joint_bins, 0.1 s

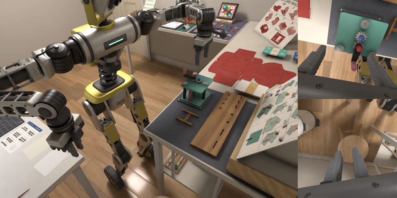R joints 70 92 -69 130 -89 90 8, 301 -358 194, 0 0 -100, -50 87 0, 20. L joints 58 87 -49 126 -85 99 -134, 317 354 229, 0 0 -100, 11 -99 0, 80. Torso joints 444. Base. Camera 763 -420 715, -57 50 -65, 71 70 -8

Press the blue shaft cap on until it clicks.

128 128 128 128 128 128 128 46 126 146 126 126 134 120 112 185 128 128 128 128
